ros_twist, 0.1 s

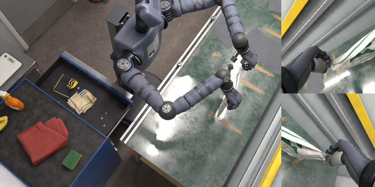R 641 -75 318, 1 -17 -98, 100 5 0, 0, tips 16 47 122, 22 57 126, 5 54 124, -13 51 121, -27 52 109. L 629 186 300, 0 5 -100, -100 -4 -1, 0, tips 15 -46 121, 21 -58 125, 4 -54 123, -12 -52 122, -27 -54 109. Base. Camera 487 -709 1581, -21 32 -92, 86 52 -2

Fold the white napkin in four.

right_twist: {linear: {x: 0.000, y: 0.000, z: 0.000}, angular: {x: 0.00, y: 0.00, z: 0.00}}
right_gripper: {position: 0.000}
right_thumb: {thumb_x: 0.000, thumb_y: 0.000, thumb_z: 0.000}
right_index: {index_x: 0.000, index_y: 0.000, index_z: 0.000}
right_middle: {middle_x: 0.000, middle_y: 0.000, middle_z: 0.000}
right_ring: {ring_x: 0.000, ring_y: 0.000, ring_z: 0.000}
right_little: {little_x: 0.000, little_y: 0.000, little_z: 0.000}
left_twist: {linear: {x: 0.000, y: 0.000, z: 0.000}, angular: {x: 0.00, y: 0.00, z: 0.00}}
left_gripper: {position: 0.000}
left_thumb: {thumb_x: 0.000, thumb_y: 0.000, thumb_z: 0.000}
left_index: {index_x: 0.000, index_y: 0.000, index_z: 0.000}
left_middle: {middle_x: 0.000, middle_y: 0.000, middle_z: 0.000}
left_ring: {ring_x: 0.000, ring_y: 0.000, ring_z: 0.000}
left_little: {little_x: 0.000, little_y: 0.000, little_z: 0.000}
cmd_vel: {linear: {x: 0.000, y: 0.000}, angular: {z: 0.00}}
